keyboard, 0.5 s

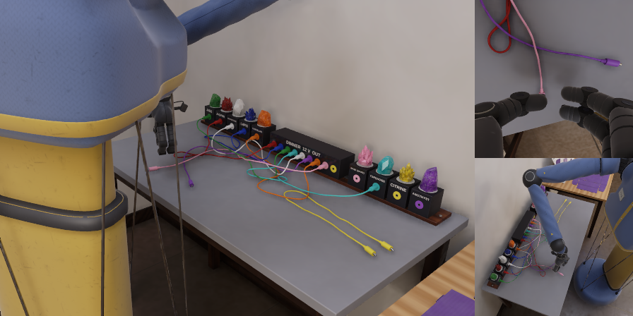R -229 644 1490, 1 100 -2, 36 -2 -93, 18, tips 0 -21 159, 15 19 160, -15 19 160. Base. Camera 723, 1 41 91, 100 -2 0

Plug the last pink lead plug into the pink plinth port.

> a41 f37 w6 i1 q7 j1 x1
